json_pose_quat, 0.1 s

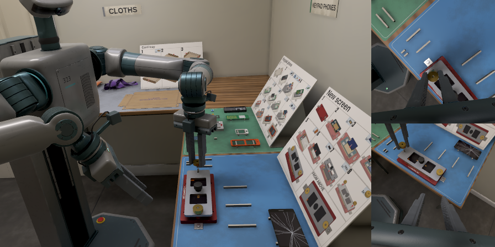R 493 -337 132, 42 33 -85, 63 -78 0, 42. L 569 -84 74, 0 0 -100, 95 -32 0, 27. Camera 770 -854 576, -26 87 -42, 96 26 -7
{"right": {"position": [0.493, -0.337, 0.132], "rotation": [0.091, -0.905, -0.322, -0.262], "gripper": 0.042}, "left": {"position": [0.569, -0.084, 0.074], "rotation": [0.000, -0.813, -0.582, 0.001], "gripper": 0.027}}

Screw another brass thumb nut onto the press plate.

{"left": {"position": [0.569, -0.084, 0.072], "rotation": [0.000, -0.814, -0.581, 0.001], "gripper": 0.017}}
